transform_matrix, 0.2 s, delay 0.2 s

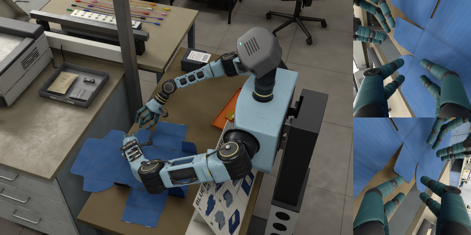R 608 -127 54, 40 61 -68, 38 57 73, 29, tips 19 -22 131, 19 23 131, -19 23 131, -19 -23 131. L 604 4 53, 43 -59 -68, -40 55 -73, 29, tips 19 23 131, 19 -23 131, -19 -23 131, -19 23 131. Base. Camera -106 1017 1491, 29 -62 -72, -92 -39 -4
right matrix: -0.833 0.378 0.404 0.608 0.553 0.567 0.610 -0.127 0.002 0.732 -0.682 0.054; gripper: 0.029; thumb: 0.019 -0.022 0.131; index: 0.019 0.023 0.131; middle: -0.019 0.023 0.131; ring: -0.019 -0.023 0.131
left matrix: -0.810 -0.403 0.426 0.604 -0.587 0.553 -0.592 0.004 0.003 -0.729 -0.684 0.053; gripper: 0.029; thumb: 0.019 0.023 0.131; index: 0.019 -0.023 0.131; middle: -0.019 -0.023 0.131; ring: -0.019 0.023 0.131
base: 0.000 0.000 0.000

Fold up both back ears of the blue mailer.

right matrix: -0.832 0.379 0.404 0.607 0.554 0.567 0.609 -0.120 0.001 0.731 -0.682 0.041; thumb: 0.018 -0.022 0.131; index: 0.019 0.024 0.131; ring: -0.019 -0.024 0.131
left matrix: -0.808 -0.403 0.429 0.605 -0.589 0.552 -0.590 -0.002 0.001 -0.730 -0.684 0.040; middle: -0.019 -0.023 0.132; ring: -0.019 0.024 0.131
